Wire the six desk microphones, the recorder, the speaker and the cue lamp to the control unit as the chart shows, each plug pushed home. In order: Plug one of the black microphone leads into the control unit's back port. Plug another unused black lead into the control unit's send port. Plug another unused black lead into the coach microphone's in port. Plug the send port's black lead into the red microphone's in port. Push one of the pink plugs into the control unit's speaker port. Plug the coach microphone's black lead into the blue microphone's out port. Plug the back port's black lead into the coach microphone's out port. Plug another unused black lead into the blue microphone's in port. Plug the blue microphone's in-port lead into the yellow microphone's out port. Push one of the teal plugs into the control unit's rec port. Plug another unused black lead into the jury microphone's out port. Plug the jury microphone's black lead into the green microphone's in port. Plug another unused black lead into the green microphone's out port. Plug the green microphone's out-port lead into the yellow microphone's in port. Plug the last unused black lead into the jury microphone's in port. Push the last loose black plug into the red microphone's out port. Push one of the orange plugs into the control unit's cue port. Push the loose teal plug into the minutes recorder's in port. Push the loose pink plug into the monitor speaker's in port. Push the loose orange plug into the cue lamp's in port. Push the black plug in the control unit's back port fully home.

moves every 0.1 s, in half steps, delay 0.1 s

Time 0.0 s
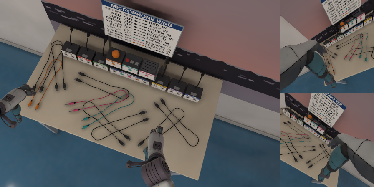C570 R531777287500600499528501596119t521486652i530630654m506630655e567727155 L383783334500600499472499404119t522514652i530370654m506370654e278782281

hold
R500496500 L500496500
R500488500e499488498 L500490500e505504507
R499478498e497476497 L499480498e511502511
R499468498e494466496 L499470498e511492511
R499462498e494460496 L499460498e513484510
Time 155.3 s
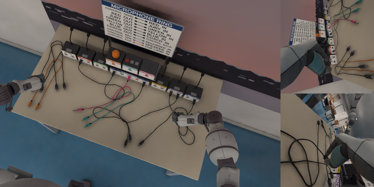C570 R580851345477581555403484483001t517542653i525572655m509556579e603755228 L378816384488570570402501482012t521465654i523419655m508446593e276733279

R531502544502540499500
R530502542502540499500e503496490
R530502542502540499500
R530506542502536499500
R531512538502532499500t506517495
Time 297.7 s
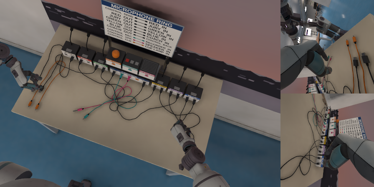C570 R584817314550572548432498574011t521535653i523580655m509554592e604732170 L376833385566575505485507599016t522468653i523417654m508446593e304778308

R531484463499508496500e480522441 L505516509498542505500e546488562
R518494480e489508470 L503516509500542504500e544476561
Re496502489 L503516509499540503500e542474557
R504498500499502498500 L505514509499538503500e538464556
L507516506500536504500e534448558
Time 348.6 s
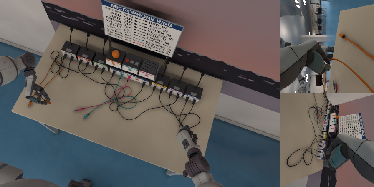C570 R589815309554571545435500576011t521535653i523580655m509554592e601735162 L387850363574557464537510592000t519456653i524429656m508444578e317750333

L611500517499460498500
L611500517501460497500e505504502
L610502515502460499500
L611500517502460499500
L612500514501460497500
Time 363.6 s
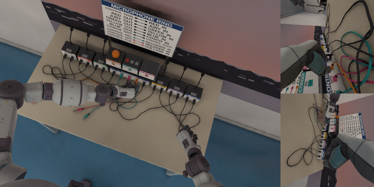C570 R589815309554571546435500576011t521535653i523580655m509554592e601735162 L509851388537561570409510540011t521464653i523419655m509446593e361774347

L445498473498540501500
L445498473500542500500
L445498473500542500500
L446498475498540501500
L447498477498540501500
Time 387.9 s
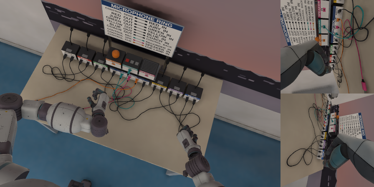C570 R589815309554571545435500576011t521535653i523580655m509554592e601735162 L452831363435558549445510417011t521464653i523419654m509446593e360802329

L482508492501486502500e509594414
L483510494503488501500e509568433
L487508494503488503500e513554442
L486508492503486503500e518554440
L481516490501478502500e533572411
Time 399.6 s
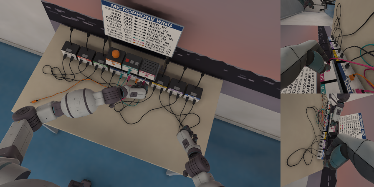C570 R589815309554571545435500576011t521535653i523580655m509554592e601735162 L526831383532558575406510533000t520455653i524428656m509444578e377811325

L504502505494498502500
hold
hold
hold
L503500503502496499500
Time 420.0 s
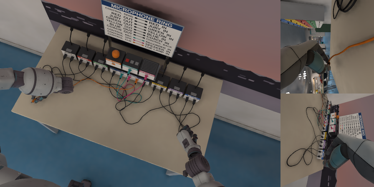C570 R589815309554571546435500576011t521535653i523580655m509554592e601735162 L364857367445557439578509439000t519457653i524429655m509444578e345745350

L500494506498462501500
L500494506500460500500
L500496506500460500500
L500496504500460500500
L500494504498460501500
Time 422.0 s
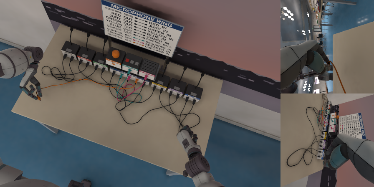C570 R589815309554571546435500576011t521535653i523580655m509554592e601735162 L369851370553556437572510569000t519457653i524430655m509444578e330750341

L506492500500460500500
L513488501499460498500
L529480509499460498500
L545472518499458498500
L558464524500458500500
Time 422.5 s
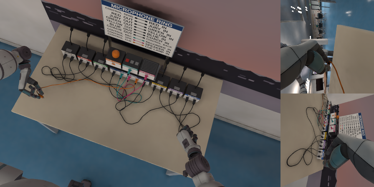C570 R589815309554571546435500576011t521535653i523580655m509554592e601735162 L374848372571556459543511590000t519457653i524430655m509444578e321748336

L565460527500460500500
L568460528499460498500e478478487
L570460528499460498500
L570460528501460497500
L570460528501460497500
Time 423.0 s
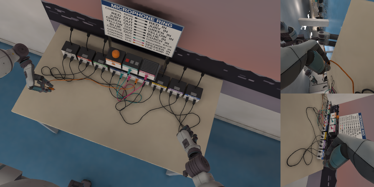C570 R589815309554571546435500576011t521535653i523580655m509554592e601735162 L392838380581557486509511599000t519457653i524430655m509444578e315744332

L569460526501460497500
L572460527500458500500
L575462526500458500500
L581466523501460497500e483484487
L590474518501460497500
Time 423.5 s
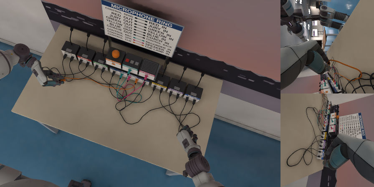C570 R589815309554571546435500576011t521535653i523580655m509554592e601735162 L411828389580558516473512596000t519457653i524430655m509444578e309740328

L597486513502460499500
L603490509502460499500
L608496505502460499500
L612498504501460497500e521506516
L614498503502460499500
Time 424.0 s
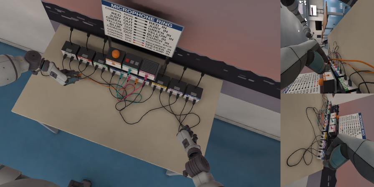C570 R589815309554571545435500576011t521535653i523580655m509554592e601735162 L436825393569558543441511580000t519457653i524430655m509444578e312741330

L615498505502460499500
L614500503502460499500
L606500506504460499500
L597500509504464499500
L578508516502470499500
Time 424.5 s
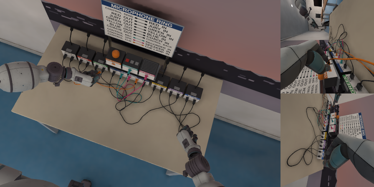C570 R589815309554571545435500576011t521535653i523580655m509554592e601734162 L463826397550558564417511555000t519457653i524430655m509444578e324745339

L560512525502474499500
L543516531502478499500
L534516530502482499500
L524512525502486499500
L517508517502490499500
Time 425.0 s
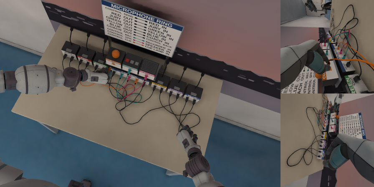C570 R589815309554571545435500576011t521535653i523580655m509554592e601734162 L476829404536558573408511537000t519457653i524430655m509444578e335752344

L509506507t505481494i503517494
Lt504487496i502512496
L500500500t504490498i501508498
hold
hold
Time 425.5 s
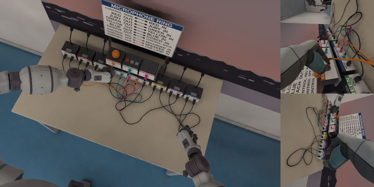C570 R589815309554571546435500576011t521535653i523580655m509554592e601734162 L477830406534558574407511534000t520456653i524428656m509444578e336754344

Lt502491497
Li502511496
L500502500502498499500t502488496i502514495
L503506501502494499500t502487496
L503508501502494499500
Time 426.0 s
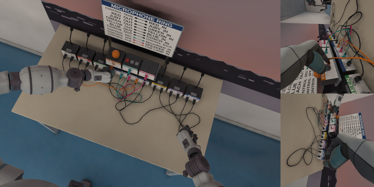C570 R589815309554571545435500576011t521535653i523580655m509554592e601734162 L477831406533557575406511533000t520457653i524429656m509444578e336755343

L503504501502496499500
L500504500502496499500
L502502499
hold
hold
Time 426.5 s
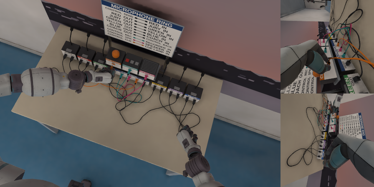C570 R589815309554571545435500576011t521535653i523580655m509554592e601734162 L478832406531556577405511530000t520457653i524429656m509444578e337758343

hold
L501502504500502500500
L505502507
L506500511502502499500
L507500514
L506500515
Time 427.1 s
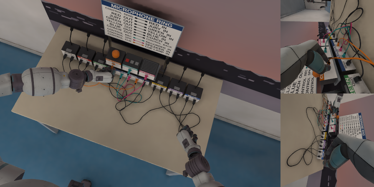C570 R589815309554571545435500576011t521535653i523580655m509554592e601734162 L479832408532555577406511531000t520457653i524429656m509444578e338759343

L506500511
L503500508t501484495i502515495
Lt501481494i503518494
Lt502479493i504520493
Lt502477492i504523491
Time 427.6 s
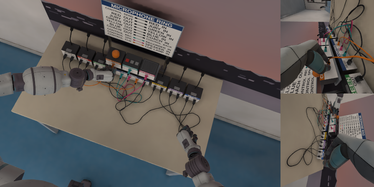C570 R589815309554571546435500576011t521535653i523580655m509554592e601734162 L479832409532556577406511531000t520456653i524429656m509444578e339758344

L502500506t503471488i505529487
L503500509t504467486i506533484
L504500511t505467486
hold
hold
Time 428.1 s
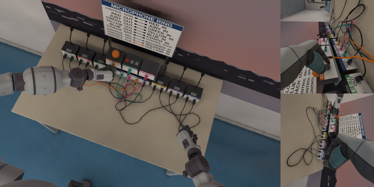C570 R589815309554571546435500576011t521535653i523580655m509554592e601734162 L479832409532556577406511531000t519455653i524430655m509444578e339758344

hold
L500500504
hold
L501502504
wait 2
L501500502t503483494i503517493
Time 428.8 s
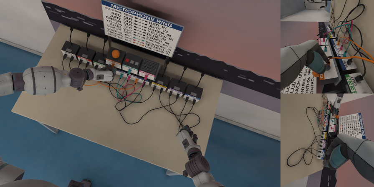C570 R589815309554571546435500576011t521535653i523580655m509554592e601734162 L479832409532556577406511531000t519455653i524430655m509444578e339759344

Lt501500500i500501500
L500500500t500501500i500499500
hold
L498504501t500500499
L498508501t500501500i500500499
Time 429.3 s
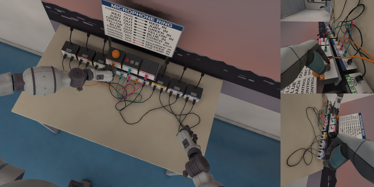C570 R589815309554571545435500576011t521535653i523580655m509554592e601734162 L479832409532555577406511531001t519458653i524428656m509444578e338759344

L498508501t500504500i499496499m500500501
L498504501t502508500i499491499m500500502
Lm500501509
Lt502503500i500496500m500501506
L500500500t501499501i500500501m500501508
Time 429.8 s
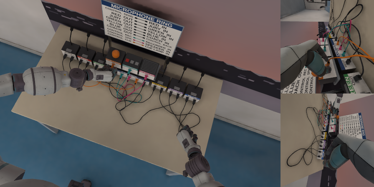C570 R589815309554571545435500576011t521535653i523580655m509554592e601734162 L479833409532555577406511531012t520465653i523419654m509445585e338760343

Lm499500507
Li500501500
L503502501t500496500i500504500m500500503
L503506503t501494500i501507500
Lt500494500
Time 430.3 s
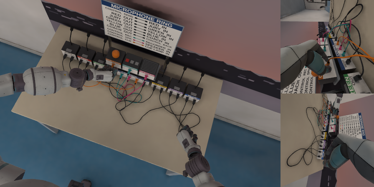C570 R589815309554571545435500576011t521535653i523580655m509554592e601734162 L479834410532555577406511531006t521461654i524423655m509446593e339760343

L501502502t500495500i501507500
Lt500499500i501506500
Lt501494498i501507498
Lt502481493i503518492m500500497
L501500502t503469487i505528486m500501496
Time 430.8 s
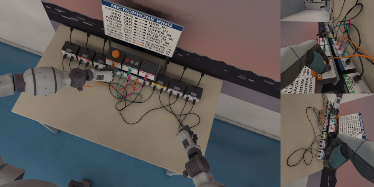C570 R589815309554571545435500576011t521535653i523580655m509554592e601734162 L479834410532555577406511531000t522457653i525429655m509446592e339760343

Lt504467486i506531485m500500496
Lm500500496
Li506531485m500500496
Lm500500496
Lm500500496
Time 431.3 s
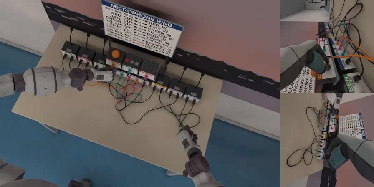C570 R589815309554571545435500576011t521535653i523580655m509554592e601734162 L479834410532555577406511531000t521455653i525430655m509446585e339760343

hold
Lm500500496
L501498504498502501500
L503496508496504501500
L505496513m500498498
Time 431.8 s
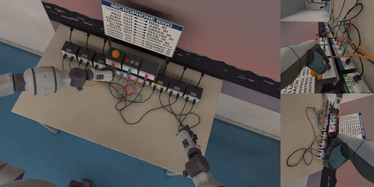C570 R589815309554571546435500576011t521535653i523580655m509554592e601734162 L479834410533557576406511532000t522455653i525430655m509446580e339759344

L509500518
L508500523
L509500524
hold
hold
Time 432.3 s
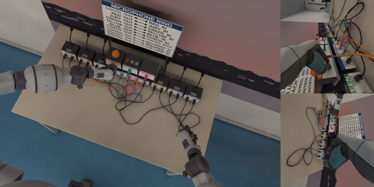C570 R588815309554571546435500576011t521535653i523580655m509554592e601734162 L480833412533557575406511533000t523456653i525430654m509444578e341758345

hold
L503502509t502471488i505529487
L501502504t501474490i504525489
L500502500t501477491i504523490
L498500494t502479492i504521491
Lt501480493i502520492
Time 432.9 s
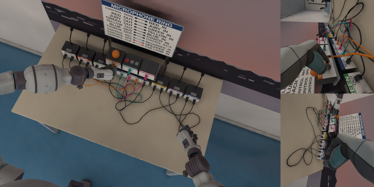C570 R589815309554571545435500576011t521535653i523580655m509554592e601734162 L480833412533557576406511532000t522456652i527429655m509444578e340758345

Lt501481494i501519493
L500500496t503482494
Li503518493
Lt502486496i502514495
Lt501495499i501505499
Lt500501500i500499500
hold
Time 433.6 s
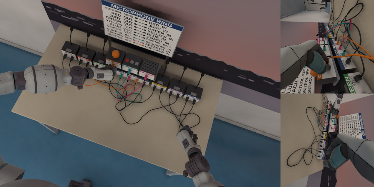C570 R589815309554571545435500576011t521535653i523580655m509554592e601734162 L480834411533557575406511532001t521458653i524428655m509444578e340758345

Li500499500
Lt501500500i500499500
Lt500502500i499497500
Lt500506499i499493499m500502503
Lt500507500m500501505
Lt500504500m500501510
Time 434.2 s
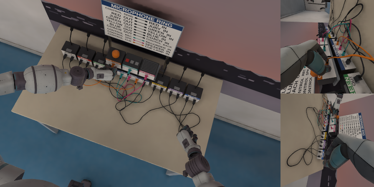C570 R589815309554571545435500576011t521535653i523580655m509554592e601734162 L480834411533557575406511532010t521464653i523421654m509446581e340758344

hold
L501498502m500499505
L500494500m500500503
L500486494m500500503
L494476485
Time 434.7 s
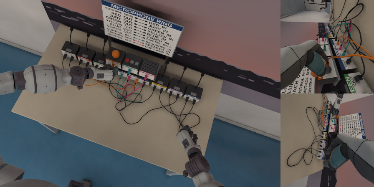C570 R589815309554571545435500576011t521535653i523580655m509554592e601734162 L480832410533557575406511532012t521465653i523420654m509446591e340757345

L481468471m500500502
L466464459499496503500
L445466450499492503500
L427472446497488503500
L410480446495484504500
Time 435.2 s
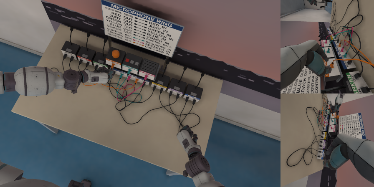C570 R589815309554571546435500576011t521535653i523580655m509554592e601734162 L468824400528558576404510527012t521465653i523420654m509446593e327749340

L405480450496484506500
L401484456494484507500e424462451
L400484464493484505500e428462448
L395488475493484505500e427468441
L392490484495484504500e429472434
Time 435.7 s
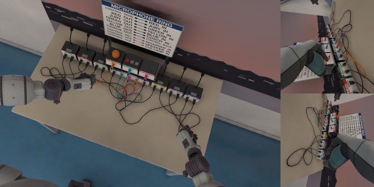C570 R589815309554571546435500576011t521535653i523580655m509554592e601735162 L442820389514563577401507513012t521465653i523420654m509446593e307741326

L388492490495484504500e432472431
L389488494495484504500
L388496492493484505500
L389490494495484504500
L387492493495484504500
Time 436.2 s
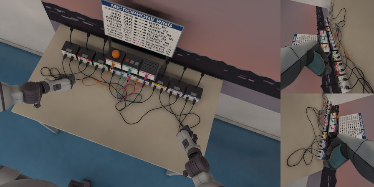C570 R589815309554571546435500576011t521535653i523580655m509554592e601735162 L413818387502566575400504499012t521465653i523420654m509446593e290735306

L388492492493484505500
L389490494493484505500
L394490494494486502500
L406494494494488502500
L424496496496488501500
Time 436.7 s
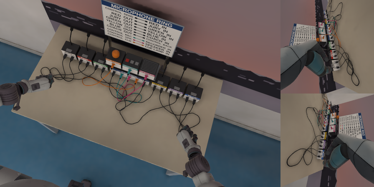C570 R589815309554571546435500576011t521535653i523580655m509554592e601735162 L385815385491570571401501486012t521465653i523420654m509446593e278731284

L452498498
L477498500499496503500
hold
hold
hold
